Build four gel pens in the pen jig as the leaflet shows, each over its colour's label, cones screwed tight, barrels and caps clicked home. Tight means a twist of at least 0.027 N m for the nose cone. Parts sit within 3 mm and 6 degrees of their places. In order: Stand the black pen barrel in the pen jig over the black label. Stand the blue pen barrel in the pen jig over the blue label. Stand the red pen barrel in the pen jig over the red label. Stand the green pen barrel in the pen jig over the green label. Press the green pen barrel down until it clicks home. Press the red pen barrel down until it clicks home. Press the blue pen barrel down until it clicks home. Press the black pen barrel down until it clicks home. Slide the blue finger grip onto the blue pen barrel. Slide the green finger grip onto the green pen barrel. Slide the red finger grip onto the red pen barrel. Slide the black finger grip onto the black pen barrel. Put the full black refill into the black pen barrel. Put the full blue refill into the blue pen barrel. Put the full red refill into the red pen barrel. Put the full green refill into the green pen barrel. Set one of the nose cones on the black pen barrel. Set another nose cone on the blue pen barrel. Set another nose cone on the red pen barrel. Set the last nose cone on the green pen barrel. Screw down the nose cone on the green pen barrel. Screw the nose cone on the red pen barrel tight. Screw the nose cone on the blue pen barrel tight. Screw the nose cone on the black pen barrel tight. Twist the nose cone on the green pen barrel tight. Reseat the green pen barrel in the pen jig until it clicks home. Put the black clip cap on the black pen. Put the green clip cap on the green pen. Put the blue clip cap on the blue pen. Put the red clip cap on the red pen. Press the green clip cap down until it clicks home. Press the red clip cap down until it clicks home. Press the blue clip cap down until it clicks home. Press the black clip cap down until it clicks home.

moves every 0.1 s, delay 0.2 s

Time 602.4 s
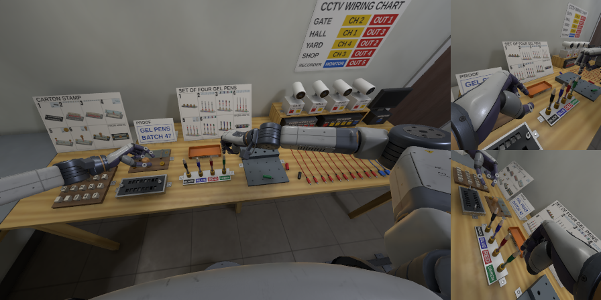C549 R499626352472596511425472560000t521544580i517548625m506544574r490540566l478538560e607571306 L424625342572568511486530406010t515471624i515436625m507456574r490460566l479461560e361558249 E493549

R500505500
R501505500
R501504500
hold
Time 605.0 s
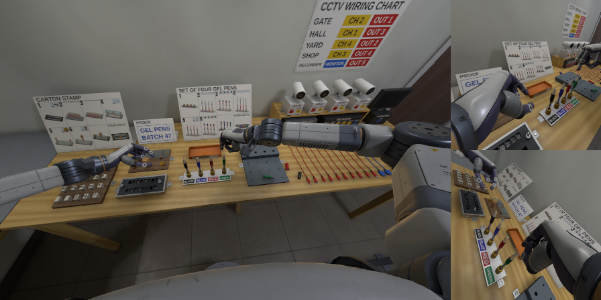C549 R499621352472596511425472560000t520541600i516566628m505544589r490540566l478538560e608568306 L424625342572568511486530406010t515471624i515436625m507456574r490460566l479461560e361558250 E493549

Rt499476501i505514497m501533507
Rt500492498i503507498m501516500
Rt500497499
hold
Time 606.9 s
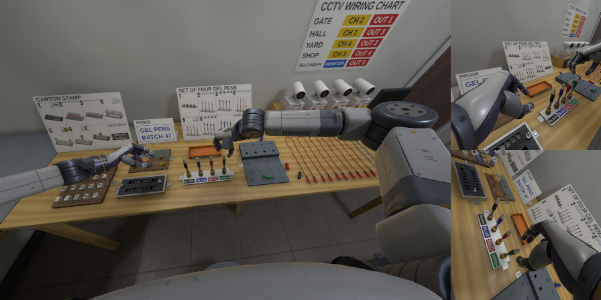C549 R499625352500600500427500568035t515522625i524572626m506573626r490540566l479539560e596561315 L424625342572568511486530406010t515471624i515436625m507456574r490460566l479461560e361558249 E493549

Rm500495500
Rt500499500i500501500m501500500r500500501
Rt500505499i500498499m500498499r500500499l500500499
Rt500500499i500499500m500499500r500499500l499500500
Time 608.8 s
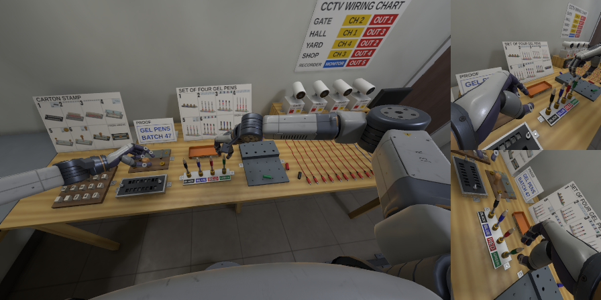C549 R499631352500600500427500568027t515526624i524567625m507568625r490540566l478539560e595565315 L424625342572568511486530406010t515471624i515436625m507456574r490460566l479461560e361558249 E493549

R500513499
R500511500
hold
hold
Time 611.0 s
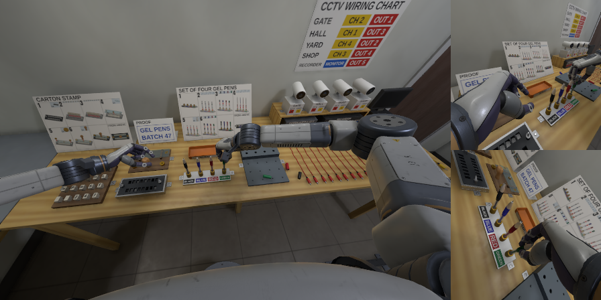C549 R499638352500600500427500568004t515537624i524556626m506557625r490540562l479539556e594569315 L424625342572568511486530406010t515471624i515436625m507456574r490460566l479461560e361558249 E493549

Rr500501497l500500498
R500501500
R500503500i499492497l500501498
R500504500
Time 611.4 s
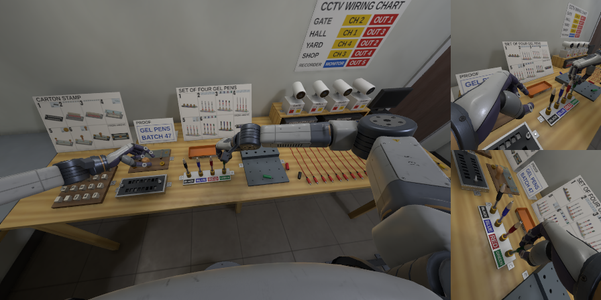C549 R499638352500600500427500568005t515536624i523555625m506556625r490540558l479539553e594569315 L424625342572568511486530406010t515471624i515436625m507456574r490460566l479461560e361558249 E493549

R500504500r499501499l500501499
R501505500e500500500
R501506500e500500500
R501506500r500501499l500501499e500500500
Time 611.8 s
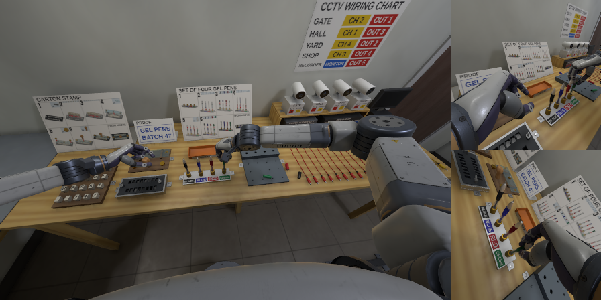C549 R498639352500600500427500568004t515536624i524555625m506556625r490541557l478540552e594570315 L424625342572568511486530406010t515471624i515436625m507456574r490460566l479461560e361558250 E493549

hold
hold
Rt501519493i497491496m500491496r500501500
R501506500t502521492i497490496m500490495
R501507500
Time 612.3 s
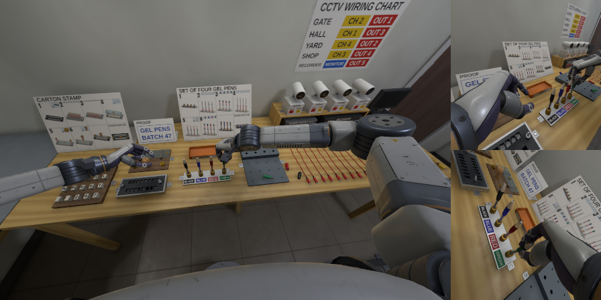C549 R498639352500600501427500568004t515536624i524555625m506556625r490542556l478541551e594569315 L424625342572568511486530406010t515471624i515436625m507456574r490460566l479461560e361558250 E493549

R501509499i498489496
R501511499
R501512499
hold
hold
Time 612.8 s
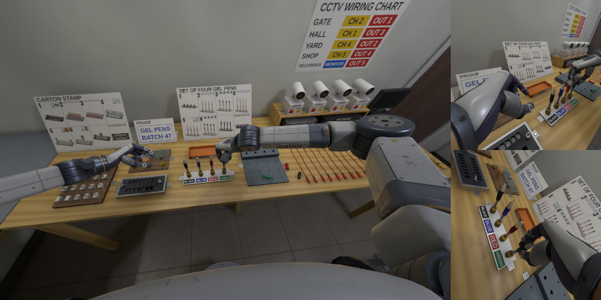C549 R498640353500600501427499568004t515536624i524554625m507556625r490543556l478541551e594570315 L424625342572568511486530406010t515471624i515436625m507456574r490460566l479461560e361558250 E493549

hold
R502507500
R502504500
R501502500
R501501500
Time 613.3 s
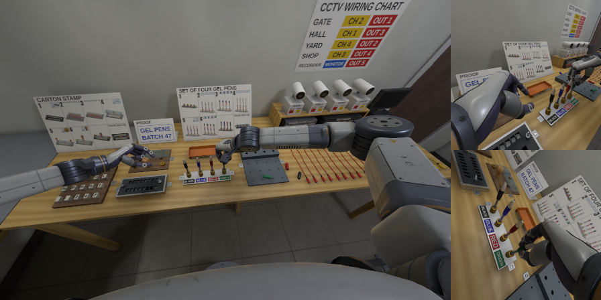C549 R498640353500600501427499568004t515536624i524554625m507556624r490543556l478541551e594570315 L424625342572568511486530406010t515471624i515436625m507456574r490460566l479461560e361558250 E493549

hold
hold
hold
Rt501511496i499495498m499494497
Rt500499500i500499500m500499500
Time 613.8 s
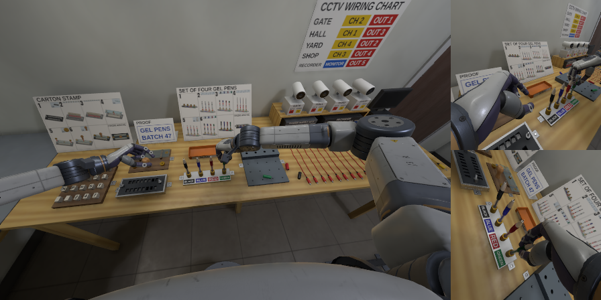C549 R499640352500600500427500568004t515536624i524554625m507557625r490543556l478541551e594570315 L424625342572568511486530406010t515471624i515436625m507456574r490460566l479461560e361558250 E493549

Rt500498500i500502500m500502500
Rt500497500i500504500m500505500
Rt500493500i500511500m500508500r500499502l500499501
Ri500511500m500508500r500499504l501498505
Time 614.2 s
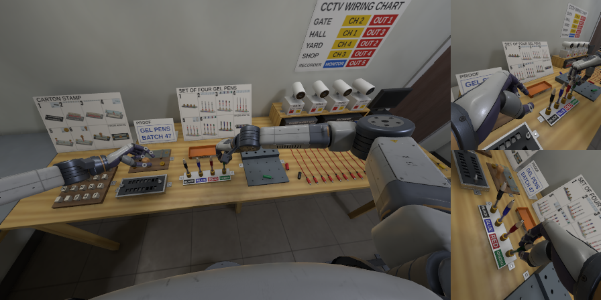C549 R499640352500600500427500568009t515533624i525556625m507559625r490543556l478541551e594570315 L424625342572568511486530406010t515471624i515436625m507456574r490460566l479461560e361558250 E493549

Rt500497500i499507500m500504500r500499503l500499504
Ri499501500r500499506
Rr500499505l501499504
Rr500499505l501499504
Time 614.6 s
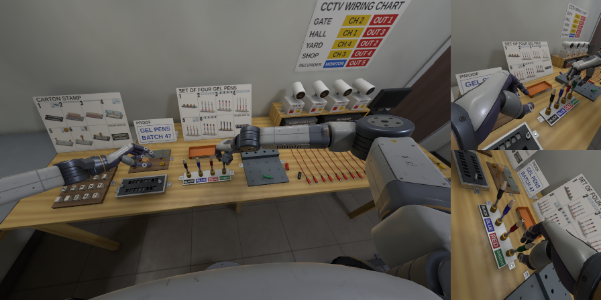C549 R499641352500600500427500568023t515528624i524566625m507566625r490541561l478540555e594570315 L424625342572568511486530406010t515471624i515436625m507456574r490460566l479461560e361558250 E493549

Rr500500502l501500504
Rr500500501
Rl500500501
R500498500
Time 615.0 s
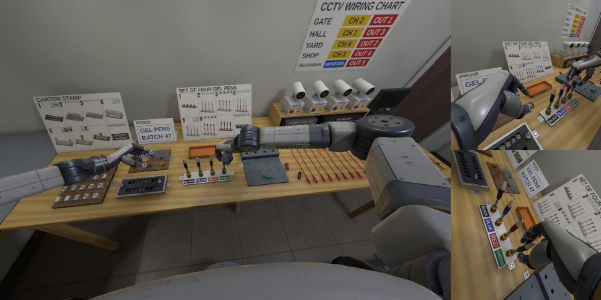C549 R499641352500600500427500568022t515528624i524565625m507566625r490540566l479539559e594570315 L424625342572568511486530406010t515471624i515436625m507456574r490460566l479461560e361558250 E493549

R500492500
R500486500
R500485500500498500500
R500489500500494500500
R500494500500489500500
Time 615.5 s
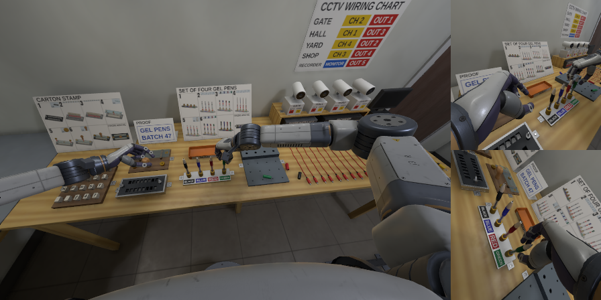C549 R499637352500600500427500568022t515528624i524565625m507566625r490540566l479539560e595568315 L424625342572568511486530406010t515471624i515436625m507456574r490460566l479461560e361558250 E493549

R500498500500484500500
R500500500500481500500e500490501
R500500501500480500500
R500500501500481500500
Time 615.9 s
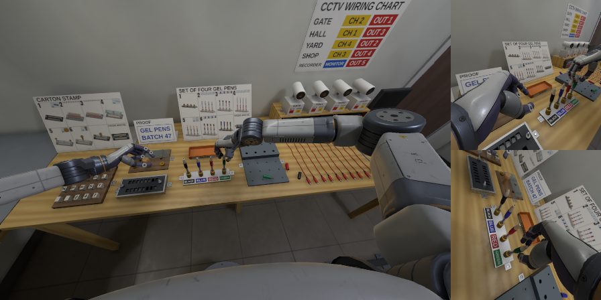C549 R499635352500600500418500557022t515528624i524565625m507566625r490540566l479539560e595565315 L424625342572568511486530406010t515471624i515436625m507456574r490460566l479461560e361558250 E493549

R500500501500480500500
R500500500500480500500
R500500500499480500500
R500500500500480500500
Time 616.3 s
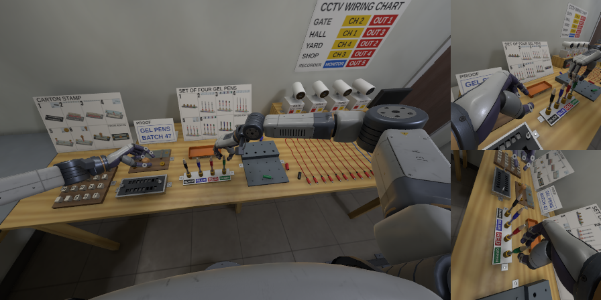C549 R499635352500600500404500529022t515528624i524565625m507566625r490540566l479539560e594564316 L424626342572568511486530406010t515471624i515436625m507456574r490460566l479461560e361558250 E493549

R500501500500480500500
R500500500500481500500
R500500501500480500500e490507504
R500500501500480501500
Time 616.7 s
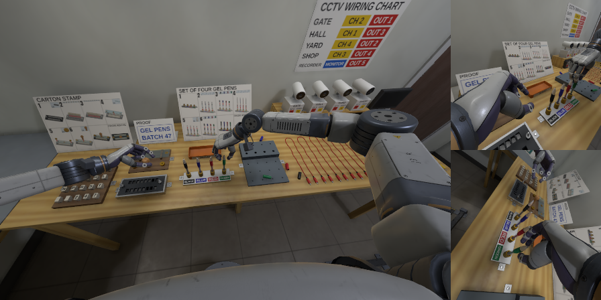C549 R499635352500600500400500502022t515528624i524565625m507566625r490540566l479539560e592568316 L424626342572568511486530406010t515471624i515436625m507456574r490460566l479461560e361558250 E493549

R500500500500480501500
R500500500500481500500
R500500501500482499500
R500501500500485499500
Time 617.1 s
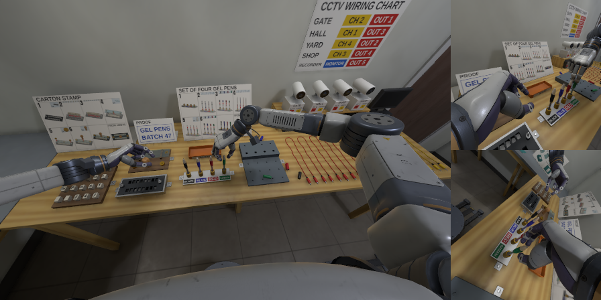C549 R499634352499600500403499478022t515528624i524565625m507566625r490540566l479539560e589570317 L424625342572568511486530406010t515471624i515436625m507456574r490460566l479461560e361558249 E493549

R500500500500488500500
R500500500500493500500
hold
hold
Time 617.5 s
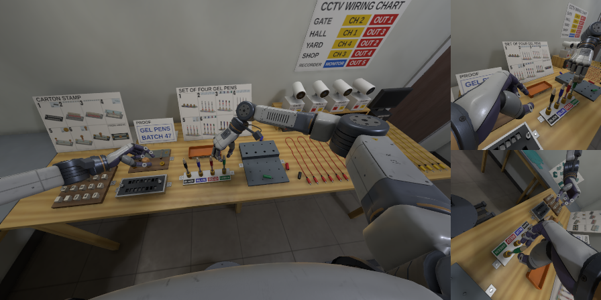C549 R499634352500600500410500455022t515528624i524565625m507566625r490540566l479539560e583572319 L424625342572568511486530406010t515471624i515436625m507456574r490460566l479461560e361558249 E493549

Rt500504500i500496500m499496500
hold
Rt500504500i500496500m500496500
Rt500503500i500496500m500496500
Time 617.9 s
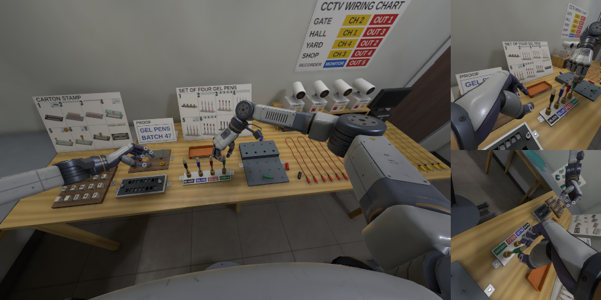C549 R499634352500600500411500455017t515531624i524562625m506563625r490540566l479539560e583572319 L424625342572568511486530406010t515471624i515436625m507456574r490460566l479461560e361558249 E493549

Rt500503500i500496500m500496500
Rt500503500i500495500m500496500
Rt500504500i500495500m500496500
Ri500495500m500496500
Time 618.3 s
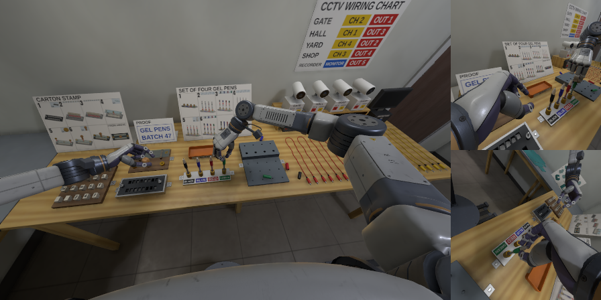C549 R499634352500600500411500455009t515534624i524558625m506559625r490540566l479539560e583572319 L424625342572568511486530406010t515471624i515436625m507456574r490460566l479461560e361558250 E493549

Rt500499500i500500499m500496500
Rt500503499i499497499m500499500
Rt501511497i498494498m500497498r500500498l500500498
Rt501515495i498492498m500496497r500500497l501500497
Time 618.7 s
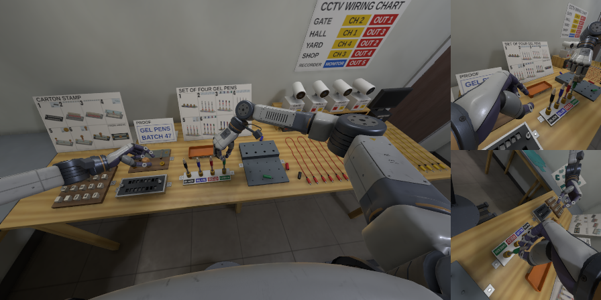C549 R499634352500600500411500455006t515535625i524556625m506555626r490540566l479539560e583572319 L424625342572568511486530406010t515471624i515436625m507456574r490460566l479461560e361558250 E493549

Rr500500497
Rm499495498r500500497l501501497
R500500500500504500500i498492497r500500497e504496499
R500500500500523500500r500500497l500500498e517492495
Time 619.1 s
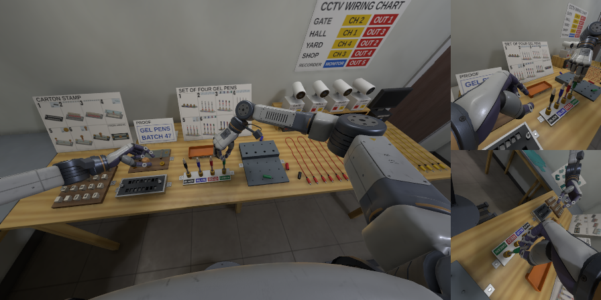C549 R499634352500600500411500455003t515538624i524555626m506555625r490540562l479539556e583572319 L424625342572568511486530406010t515471624i515436625m507456574r490460566l479461560e361558249 E493549

R500500500500541500500r500500497l500500498e529481491
R501500499500545500500
R500500499500538500500t503512496i499492497m500494497r500501498l500501498
R499500500500534500500t504512496r500501498l500501498e508475498
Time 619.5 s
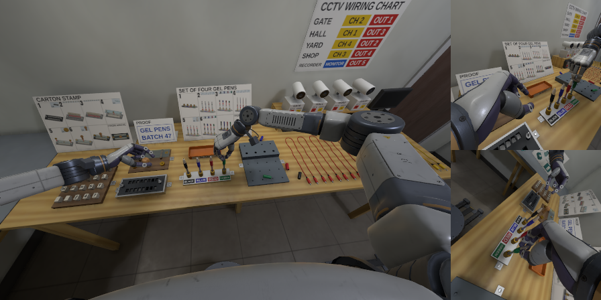C549 R499634352501600500400501498002t513538623i523554626m505555625r490540559l479540554e591566317 L424625342572568511486530406010t515471624i515436625m507456574r490460566l479461560e361558250 E493549

R499500500500526501500t505513496m500492496
R500500500500514501500r499501499l500501499
Rt506514495l500501499
Rr500501499
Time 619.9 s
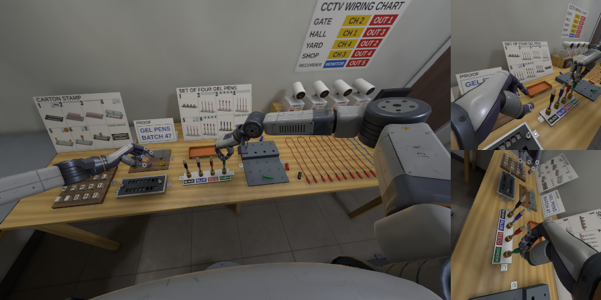C549 R499635352500600500405500532001t513538624i524553625m506555625r490541557l478541552e594560316 L424625342572568511486530406010t515471624i515436625m507456574r490460566l479461560e361558250 E493549

Rt506516494i497493497m500491495r500502499
Rt507517494i497492497
hold
R500500500500502500500
R500500499500512499500e501506499
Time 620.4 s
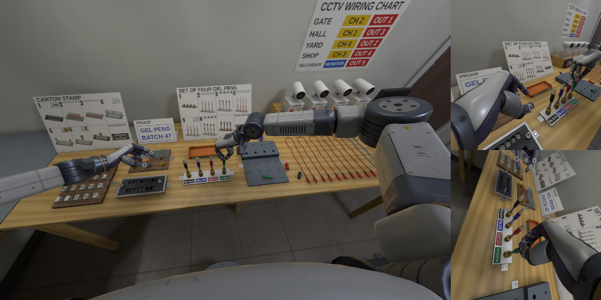C549 R499635352500600500406500533001t513538624i524553625m506555625r490543556l478542551e594559316 L424625342572568511486530406010t515471624i515436625m507456574r490460566l479461560e361558250 E493549

R500500499499524499500e506517496
R499500499500532500500e505529495
R500500500500526501500e504527495
R500500501501514501500
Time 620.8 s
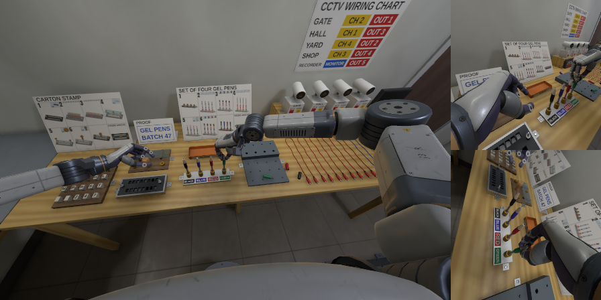C549 R499634352501600499415501553002t513538624i524553625m507556625r490543556l478542551e595565315 L424625342572568511486530406010t515471624i515436625m507456574r490460566l479461560e361558249 E493549

Rt508517494i498493497m499488495
R500500500500501499500
hold
hold
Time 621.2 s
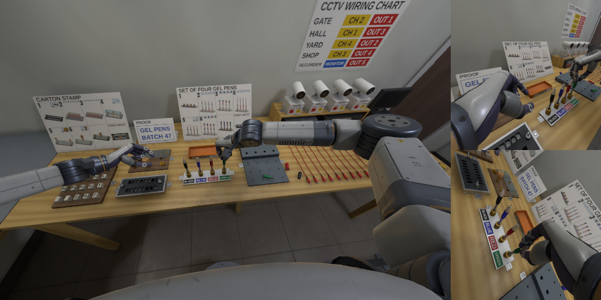C549 R499634352499600500426499567001t513538624i524552625m507556625r490543556l478542551e596569314 L424625342572568511486530406010t515471624i515436625m507456574r490460566l479461560e361558250 E493549

Rt509518493m498488494
R500500500500503500500
R500500500500521500500e494520499
R500500501500539500500t500515495m500488494
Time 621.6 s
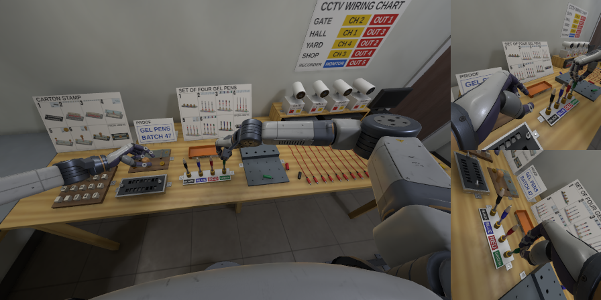C549 R499634352500600500426500567001t514538624i524552625m506556625r490543556l478542551e596569314 L424625342572568511486530406010t515471624i515436625m507456574r490460566l479461560e361558249 E493549

R501500501500533500500t493510496i498494497m501492496
R501500500500516500500
Ri498490496
hold
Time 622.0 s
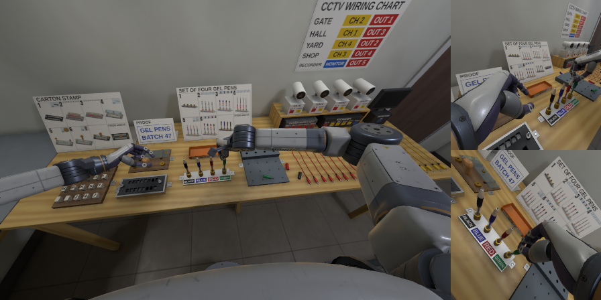C549 R498634352499600500457500590000t524546621i523555626m506553624r490543556l478542551e592577315 L424625342572568511487530406010t515471624i515436625m507456574r490460566l479461560e361558249 E493549

hold
Rt494507497i498490496m499495497
Rt493498500i499497498m500501499r500498504l501499503
Rt492486503i500506500m500509501r500496505l501498507
Rt492482503i500509499m500512501r500498508l500498505
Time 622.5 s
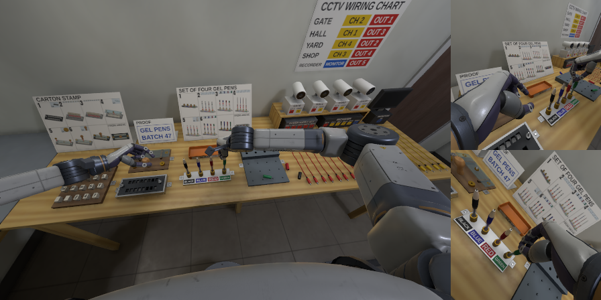C549 R498634352499600500459500591000t523547621i523556626m506553624r490543556l478542551e591577315 L424625342572568511486530406010t515471624i515436625m507456574r490460566l479461560e361558249 E493549

Rt491479504m500510501r500499506
Rt491482502l500500502
Rt497494500m500501500r500500502
Rt500501500
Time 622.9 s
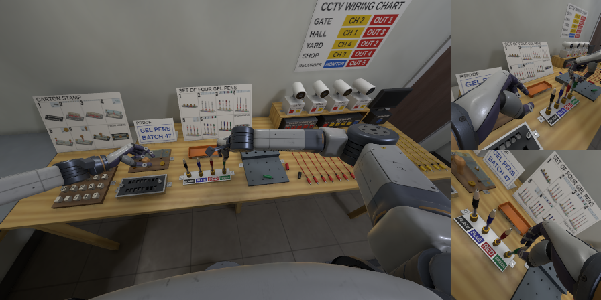C549 R499634352500600500459500591018t517531624i523564625m506564625r490540564l478540557e591577315 L424625342572568511486530406010t515471624i515436625m507456574r490460566l479461560e361558250 E493549

Rl500500501
Rt501503500
hold
hold
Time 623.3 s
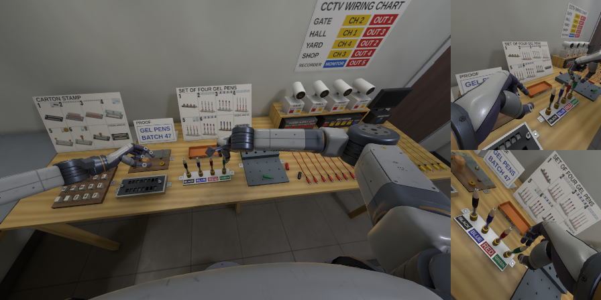C549 R499634352500600500458500591024t514527624i523565625m506566625r490540566l478540558e591577315 L424625342572568511486530406010t515471624i515436625m507456574r490460566l479461560e361558249 E493549

R500486500
R500474500
R500471500
R500480499
R500489500
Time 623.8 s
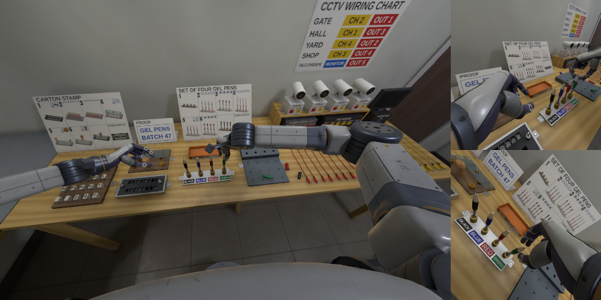C549 R499628352500600500458500591022t514528624i523565625m506566625r490540566l478540559e592573315 L424625342572568511486530406010t515471624i515436625m507456574r490460566l479461560e361558249 E493549

hold
hold
hold
hold
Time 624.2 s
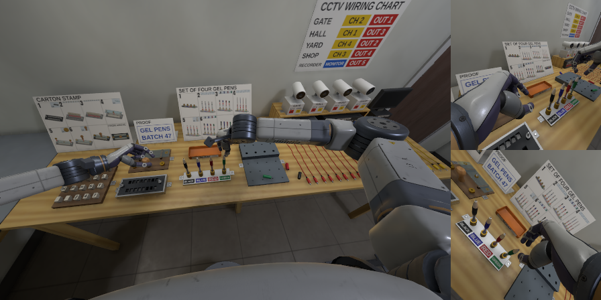C549 R499624352500600500458500591022t514528624i523565625m506566625r490540566l478540559e592572316 L424625342572568511486530406010t515471624i515436625m507456574r490460566l479461560e361558249 E493549

Rt500499500i500502501m500499500
Rt500491502i499512503m500493496
Rt500476502i497526502m499479476
Rt501467500i496533499m500479459
Rt501470497i495526496m500489463
Ri494514496m501500477
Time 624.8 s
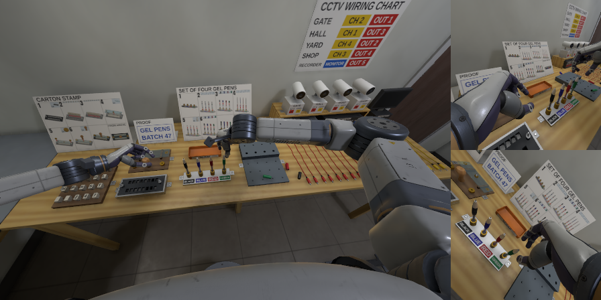C549 R499624352500600500458500591040t514512627i522586628m505548608r490540566l478540559e592572316 L424625342572568511486530406010t515471624i515436625m507456574r490460566l479461560e361558249 E493549

Ri496505498m501501490
hold
Rm500500498
R507503503501499499500t500516501i500489501l501499501
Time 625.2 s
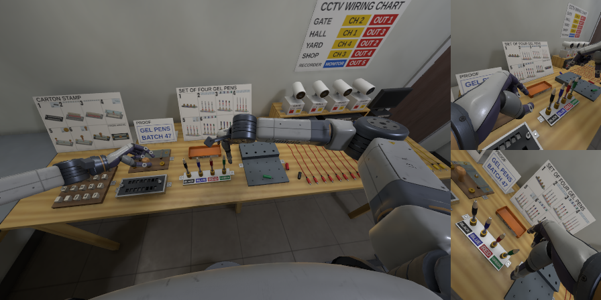C549 R499624352500600500458500591071t515489623i516605624m506544576r490540566l478540559e592572316 L424625342572568511486530406010t515471624i515436625m507456574r490460566l479461560e361558250 E493549

R521507508503496498500i500489502
R535512513505494497500t500513500i500486500e530498484
R544515517507492497500t500512500i500488500e533497480
R548516516507492496500t500515500i500488500
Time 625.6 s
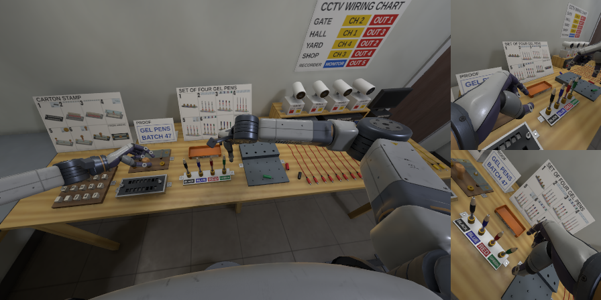C549 R502625353501600501456499590054t515501625i515596625m506544574r490540566l479539560e595572314 L424625342572568511487530406010t515471624i515436625m507456574r490460566l479461560e361558249 E493549

R550517513507491496500t500514500i500487500
R549517507508490495500t500511500i500488500
R550517500509490494500t500509500i500488500
R550517493509489493500t500499500i500498500
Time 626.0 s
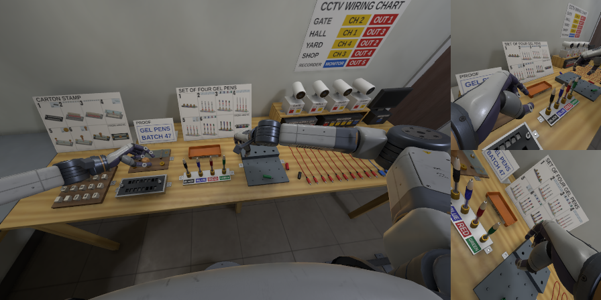C549 R521631360506599511446494584030t515517624i515580625m506544574r490540566l479539560e609571305 L424625342572568511486530406010t515471624i515436625m507456574r490460566l479461560e361558249 E493549

R550516489508489493500t500505499i500492499m500500498r500500499l500501499e530493465
R549516488508489493500t500501500i500498500m500499500r500501500l500501500
R549516487508489493500t500508499i500492499m500500499r500500499l500500499
R550518486508489492500t500502500i500499500m500500501r500500501l500500501
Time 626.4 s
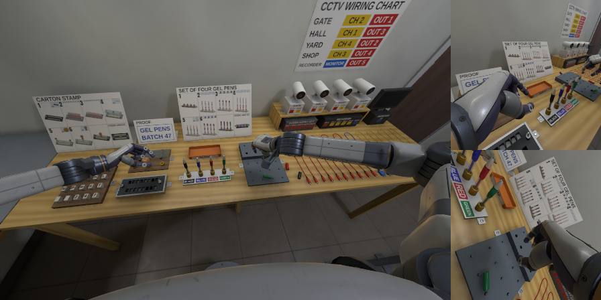C549 R542638359512596525433490573020t515523624i515571625m506544574r490540566l479539560e622570291 L424625342572568511486530406010t515471624i515436625m507456574r490460566l479461560e361558250 E493549

R551517486507490491500t500504499i500495499r500500499l501500500
R550517487507490491500t500498500i500502500r500500501
R550517487507490491500t500498501
R549517487507490490500i499502501
